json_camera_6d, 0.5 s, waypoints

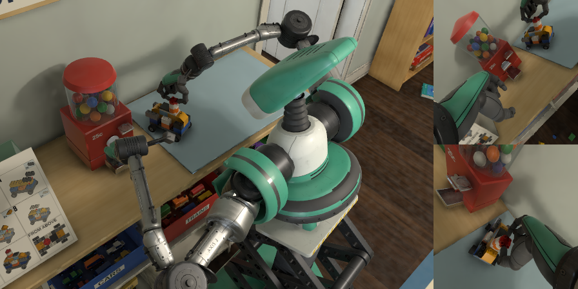R -144 -143 1509, 1 72 70, -91 -28 30, 16, tips 17 25 107, 17 66 108, 6 45 63, -10 43 56, -22 42 51. L -242 66 1250, -6 69 72, 45 67 -60, 29, tips 15 -17 124, 15 -77 125, 6 -44 74, -10 -41 66, -22 -39 60. Base. Camera 1140, 6 -69 -72
{"right": {"position": [-0.144, -0.143, 1.509], "rotation": [-0.406, 0.638, -0.654, -0.914, -0.278, 0.296], "gripper": 0.016, "thumb": [0.017, 0.025, 0.107], "index": [0.017, 0.066, 0.108], "middle": [0.006, 0.045, 0.063], "ring": [-0.010, 0.043, 0.056], "little": [-0.022, 0.042, 0.051]}, "left": {"position": [-0.242, 0.066, 1.250], "rotation": [0.892, -0.288, 0.347, 0.447, 0.667, -0.596], "gripper": 0.029, "thumb": [0.015, -0.017, 0.124], "index": [0.015, -0.077, 0.125], "middle": [0.006, -0.044, 0.074], "ring": [-0.010, -0.041, 0.066], "little": [-0.022, -0.039, 0.060]}, "base": [0.000, 0.000, 0.000]}

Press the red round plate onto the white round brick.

{"right": {"position": [-0.143, -0.151, 1.501], "rotation": [-0.414, 0.635, -0.653, -0.910, -0.292, 0.293], "gripper": 0.021, "thumb": [0.017, 0.021, 0.107], "index": [0.018, 0.068, 0.108], "middle": [0.006, 0.045, 0.063], "ring": [-0.010, 0.042, 0.056], "little": [-0.021, 0.042, 0.051]}, "left": {"position": [-0.242, 0.066, 1.249], "rotation": [0.892, -0.288, 0.347, 0.447, 0.667, -0.596], "gripper": 0.029, "thumb": [0.015, -0.017, 0.124], "index": [0.015, -0.077, 0.125], "middle": [0.007, -0.043, 0.074], "ring": [-0.010, -0.041, 0.066], "little": [-0.021, -0.040, 0.059]}, "base": [0.000, 0.001, 0.001]}
